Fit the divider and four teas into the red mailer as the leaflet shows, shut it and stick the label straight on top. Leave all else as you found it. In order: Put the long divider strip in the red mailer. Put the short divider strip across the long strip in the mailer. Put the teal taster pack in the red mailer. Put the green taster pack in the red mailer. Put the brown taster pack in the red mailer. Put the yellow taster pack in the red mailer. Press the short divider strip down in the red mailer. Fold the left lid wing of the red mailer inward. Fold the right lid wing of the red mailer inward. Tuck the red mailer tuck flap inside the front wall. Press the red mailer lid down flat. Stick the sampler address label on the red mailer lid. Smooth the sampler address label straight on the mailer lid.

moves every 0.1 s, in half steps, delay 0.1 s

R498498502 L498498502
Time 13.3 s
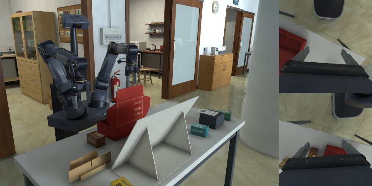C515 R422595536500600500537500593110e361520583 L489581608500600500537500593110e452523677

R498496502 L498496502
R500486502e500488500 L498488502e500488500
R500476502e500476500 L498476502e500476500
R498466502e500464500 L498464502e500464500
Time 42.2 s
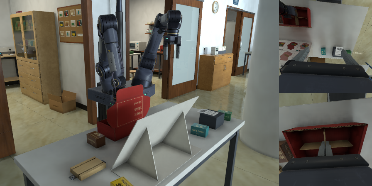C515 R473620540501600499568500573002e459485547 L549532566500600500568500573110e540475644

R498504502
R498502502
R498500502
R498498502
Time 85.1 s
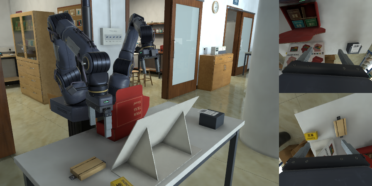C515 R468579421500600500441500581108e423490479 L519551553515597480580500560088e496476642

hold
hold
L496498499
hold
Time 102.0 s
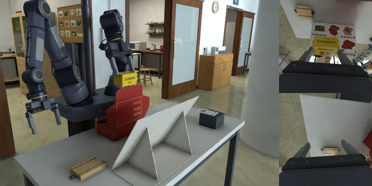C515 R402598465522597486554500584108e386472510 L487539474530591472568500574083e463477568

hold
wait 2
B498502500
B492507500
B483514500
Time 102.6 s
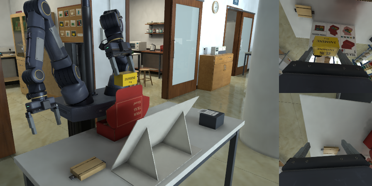C515 R402599466522597486554500584108e386472512 L487539475530591473568500574083e463477570

B474522500
B467529500
B461534500
B455538500
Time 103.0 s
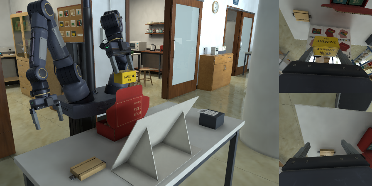C515 R400598482522597486554500584108e384472530 L485538491530591472568500574083e461476589

B451541500
B451542501
B450543501
B451542500
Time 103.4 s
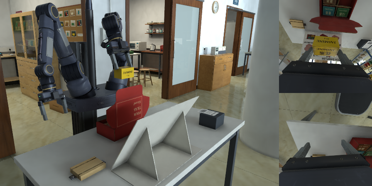C515 R397599509522597486554500584108e381472557 L482539518530591472568500574083e458477616

B455539500
B460534500
B466530500
B473523500
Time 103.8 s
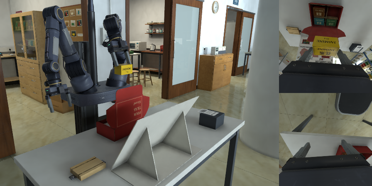C515 R395598534522597486554500584108e378472580 L480539543530591472568500574083e455477639

B482515500
B491508500
hold
hold
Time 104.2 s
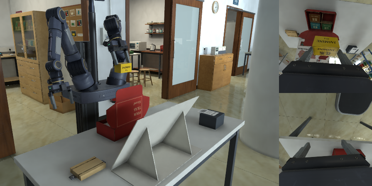C515 R394598543522597486554500584108e377472587 L479538552530591472568500574083e455477646

hold
hold
hold
hold
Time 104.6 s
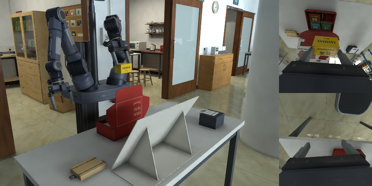C515 R394599542522597486554500584108e378472587 L479539551530591472568500574083e455477645

hold
L501526504
L501558504
L500590502
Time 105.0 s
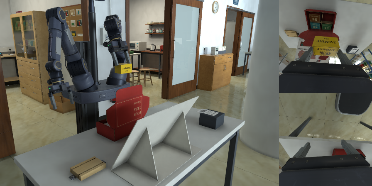C515 R394598542522597486554500584108e377472587 L479543552530591472567500574083e454477645

L500612502
L501622504
L501624504
L501624504500502500500
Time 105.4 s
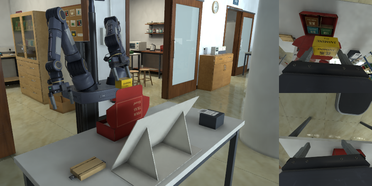C515 R394598542522597486554500584108e377472587 L479568551530591473567500574083e452482637

L501620504
L501614506
L501604504
L501578504
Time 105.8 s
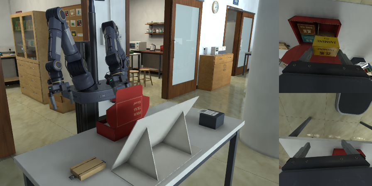C515 R394598542522597486554500584108e377472587 L480594552530591473568500573083e449492626

L501550504
L501522504
L500504502
hold
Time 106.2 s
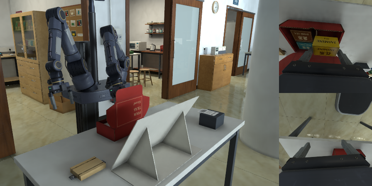C515 R394598542522597486554500584108e377472587 L480603552530591472568500573083e449495623

hold
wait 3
L502512512
L503526520500498500500
L503534516
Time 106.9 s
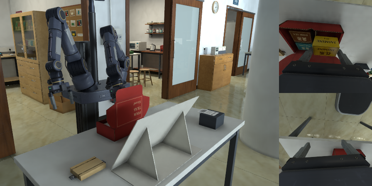C515 R394598542522597486554500584108e377472587 L480606553530591473568500574083e448496622

L499536506500498500500
L493528497500494500500
L488520492498490498500
L486514488498490498500
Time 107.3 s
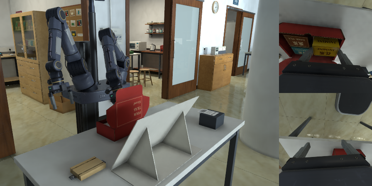C515 R394598542522597486554500584108e377472587 L479613553532591474564500577083e445502619

L488514490500490500500
L492512491
L493508495
L496502499
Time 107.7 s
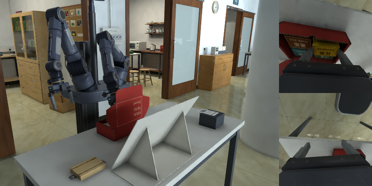C515 R394598542522597486554500584108e378472587 L477616551533591475561500579083e443505617

L500500502
L505502507498504500500
L510504512500510500500
L511504514500512500500
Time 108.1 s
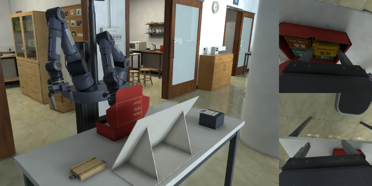C515 R394598542522597486554500584108e377472587 L478617551532591474563500577083e444505617

L508504513500510500500
L504506510500506500500
L503508506
L503512504
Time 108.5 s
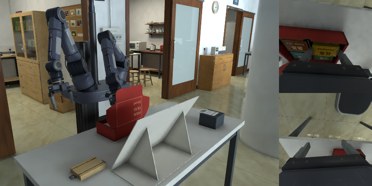C515 R394598542522597486554500584108e377472587 L479618553530591473567500574083e446504617

L500514502
L498514502
L498512500
L498508500
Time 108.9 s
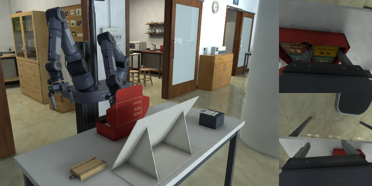C515 R394598542522597486554500584108e378472587 L479622553530591473567500574083e445507615

hold
hold
L500500502498500500510
L500500502498500500506
hold
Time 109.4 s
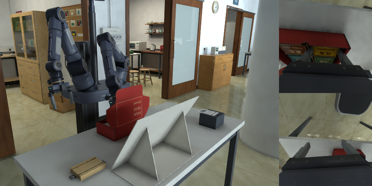C515 R394599542522597486554500584108e378472587 L479622553531591473567499574083e445507615

hold
hold
hold
hold
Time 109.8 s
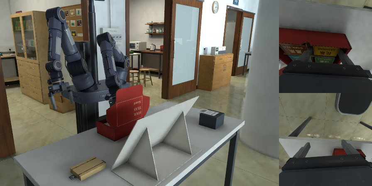C515 R394599542522597486554500584108e377472587 L479622553531591473567499574089e445507615

hold
L500492500498500502500
L500478500
L500460500498500502500
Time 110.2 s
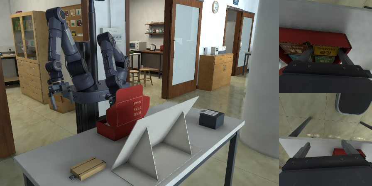C515 R394599542522597486554500584108e377472587 L479620552530591473567500574089e446506616

L498444500
L498440488
L497444470
L492474442
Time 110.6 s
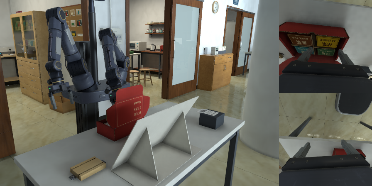C515 R394598542522597486554500584108e377472587 L479608549530591472567501574089e448500620

L489508423500500500460
L491520433500500500460
L494514452498500500460
L496504478
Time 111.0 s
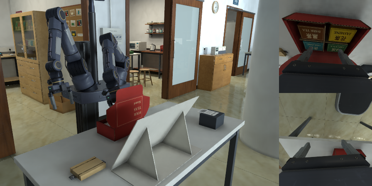C515 R394599542522597486554500584108e378472587 L477611535530591473567500574075e449509613

L499500496498500500460
L500498502500500500460
L501498504500500500460
L498498502498500500460
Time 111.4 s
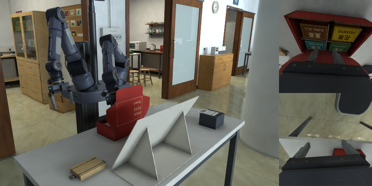C515 R394598542522597486554500584108e377472587 L477611534530591473567501574039e449510612

L498498502498500500461
hold
hold
hold
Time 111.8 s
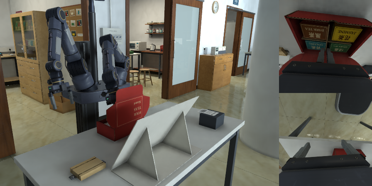C515 R394598542522597486554500584108e377472587 L477611534530591472567501574008e449510613

hold
hold
hold
L503522506502500500500
L505542507502502498500
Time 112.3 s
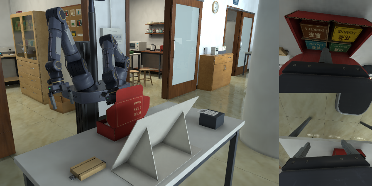C515 R394598542522597486554500584108e377472587 L477611534530591472567501574000e449511612

L503542506
L500526502
L500514502500500500500
L500508502
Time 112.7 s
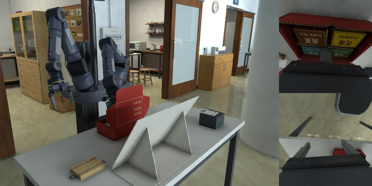C515 R394598542522597486554500584108e377472587 L477619534530591473568500574000e449515610

L501502504
hold
L503502508
L506502511
L508502513
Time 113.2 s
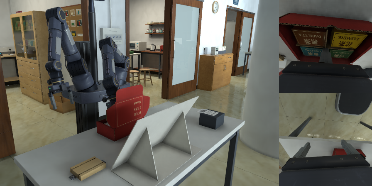C515 R394599542522597486554500584108e377472587 L478619535530591472568500574000e449515610

L508502511
L506502509
hold
hold
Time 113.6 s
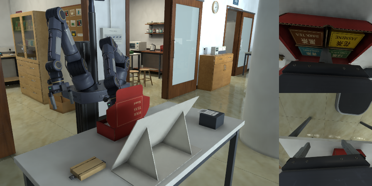C515 R394599542522597486554500584108e377472587 L479619536530591472568500574000e449514610

hold
R520492488500488502460 L501478504
R544484472502474502460 L501450506502502500500
R567474454502458502460 L501420504504510499500
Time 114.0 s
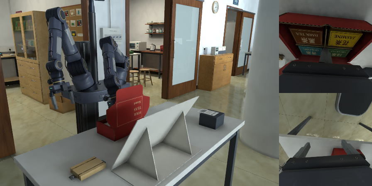C515 R399597539522597489546500589100e378473585 L479615536530591473568499573000e450511612

R582468444502448502460 L501406508508522501500
R591462438504444501460 L505394517516544501500
R593460436504444499460 L513390528522562500530
R589460438503444495462 L525398540523570502500
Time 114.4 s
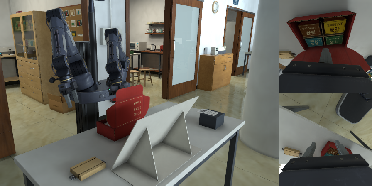C515 R415591527523597500513497599067e381475578 L480596539523594474583494555000e457500618

R589460437503442493500 L535402551521574503500
R593462436501444494500 L551412560519576503500
R591468438501446492500 L561430561515574506500
R593474438502446489500 L578456552513574506500
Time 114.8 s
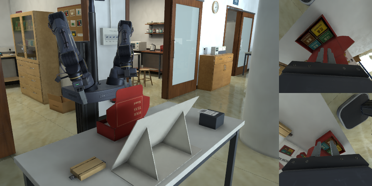C515 R437582512524596514465495594030e391483561 L490575551507598480600492495027e482485634

R595482436502446488500 L594480539511576506500
R590492442502452488500 L594510515507572507500
R579498452500458488500 L583528498503564508500
R559502464500468490500 L562532494503550506500
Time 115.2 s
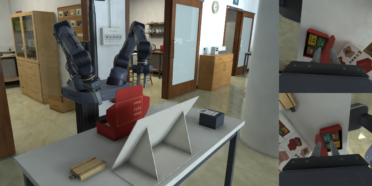C515 R456580499525593525433498574030e402497546 L510575554492599486583498445030e501491636

R539502477499480494500 L539524493501534504500
R517498491499492496500 L516512497498516502500
hold
R499498504
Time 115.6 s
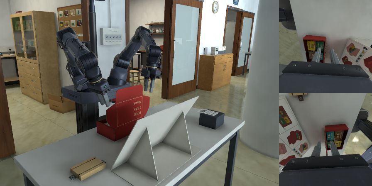C515 R462580495525593528426500568030e406502542 L515579553488598487574500432030e506497634

R500500502498500500500
R500500502
hold
hold
hold
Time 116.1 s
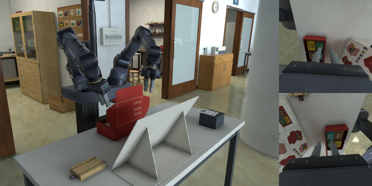C515 R462581495525593527426500568030e406502543 L515579553488598487574500433030e506497634

hold
R503512506 L498514500
R506528509 L496530499500502500500
R508536513 L494538499
R508532513 L494538499
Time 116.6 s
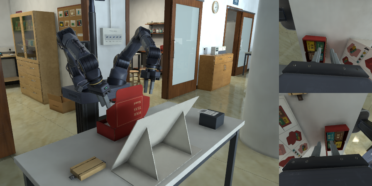C515 R462585496525593528426500568030e407504542 L514583553488598487573500432030e507499632

R508528513 L496534499
R506522511 L498524500
R503512508 L498514502
hold
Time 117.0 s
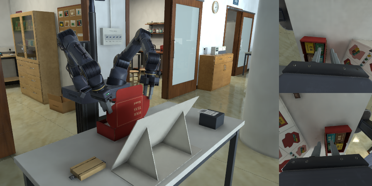C515 R464590498525593527426500568030e407505541 L513589552488598488573500432030e507501631

R500498502 L500498502
R500498502500502500470 L500496502500500498470
hold
hold
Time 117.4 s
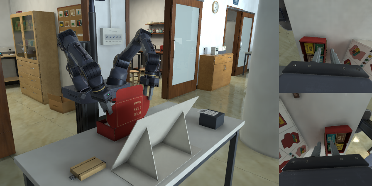C515 R464591498526593527427500568030e407505541 L513590552489599488573500432030e507501630

hold
hold
hold
hold
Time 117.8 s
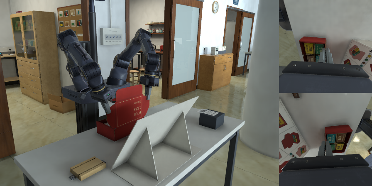C515 R464591498526593527427500568002e407505541 L513590552489599487573499432002e507501630

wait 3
R499496504
hold
R501496504
hold
hold
Le493500493
Le478496488
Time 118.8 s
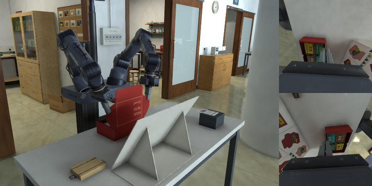C515 R464591498526593527427500568002e407505541 L513590552489599487573500432002e506500630

L498500502500500500500e465492484
Le458492481
Le456494479
Le454498477
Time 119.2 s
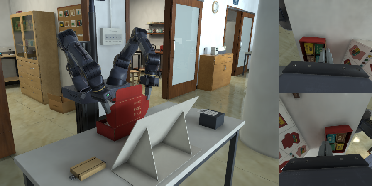C515 R464591498526593527427500568002e407505541 L513590552488598487573500432002e501499628

Le454500477
Le453504475
Le453506475
Le451510474
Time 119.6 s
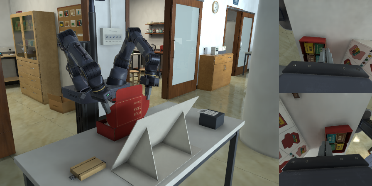C515 R464591498526593527427500568002e407505541 L513590552488598487573500432002e489498623

R499498506500504500500 L497500505502494498500e456508479
R494498511500520500500 L493500507500480498500e462500488
R490500516500532500500 L489502510500468498500
R491500518500538500500 L488502512500462498500
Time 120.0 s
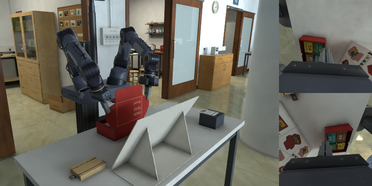C515 R463591499529593524436501577002e405501543 L512590553490598485582499442002e480497621

R491500518500538500500 L488502510500460498500
R493500517500538500500 L487502508500462498500
R493500519500538500500 L487502508500462498500
R493500519500536500500 L487502508500462500500
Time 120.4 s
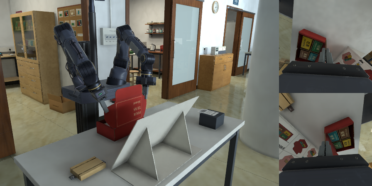C515 R461591502535592515458502591002e402496547 L510590554495598482593498464002e476495622

R495500519500536500500 L485502507500462500500
R495500519500538500500 L485502507500462500500e459504495
R495500521500538500500 L485502505500462500500
R497500521500538498500 L485504505500462498500
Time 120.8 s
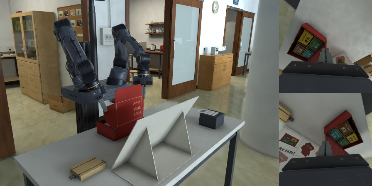C515 R460591505540592502488503599002e399489553 L507590555501598480600497495002e466494622

R497500521500538498500 L485504505498462498500
R499500520500536498500 L485504505498462498500
R499500520500536498500 L484504503498462498500
R500502522499538496500 L484504503496462499500
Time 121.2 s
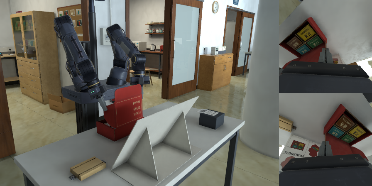C515 R460592508541591492513503599002e399486557 L504590555508597479598496520002e460494622

R500502522499538496500 L484504503496462499500
R501502520499536496500 L484504501496462499500
R503502520501536496500 L484504501496460501500e454522491
R503502520501538496500 L486504498494460501500
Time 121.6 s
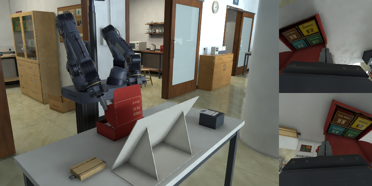C515 R460592512540589479540503592002e400482562 L501591555515597478588497547002e451496622

R503502520499536494500 L486506500494464499500
R502504522496536490500 L484508501491464495500
R502506522496534488500 L482508503487464494500
R499508520493528485500 L481510505487470492500
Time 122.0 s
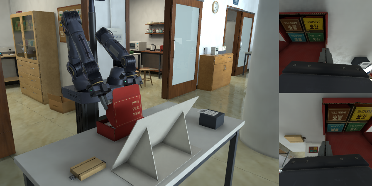C515 R460593516539586466564501577002e406479568 L498592554523595477572499569002e441500622

R495512519491518485500 L481512509484480490500
R487514518487508484500 L482516513484490487500
R485516517485502484500 L482518515483498483500
R484518515483500483500 L483520517483500483500
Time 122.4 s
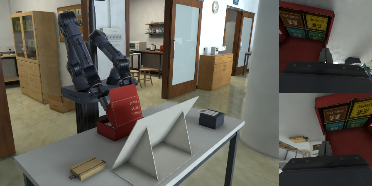C515 R458596519546575453573498569002e400482562 L494595556537587468563502578002e427504626

R486518514483500483500e474538452 L485520517483500483500
R488518514483498485500 L485520517485500482500
R488520512485498484500 L487522516485502482500
R490520512483498485500 L487524516485502480500
